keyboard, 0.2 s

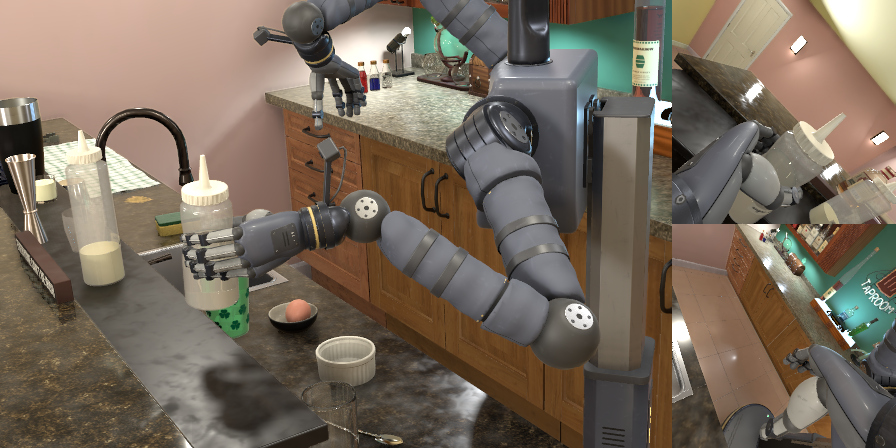R -37 403 1766, 1 100 0, 46 0 89, 93, tips 15 -7 124, 21 101 125, 4 101 125, -12 102 122, -28 101 104. L -212 424 1198, -90 10 42, 43 0 90, 54, tips 15 -9 124, 20 -77 125, 4 -79 126, -13 -84 122, -27 -90 109. Camera 1748, -2 33 94, 100 7 0

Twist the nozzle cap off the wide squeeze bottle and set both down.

R> a2 f1 s3 e3 L> d15 f5 w25 e8 x14
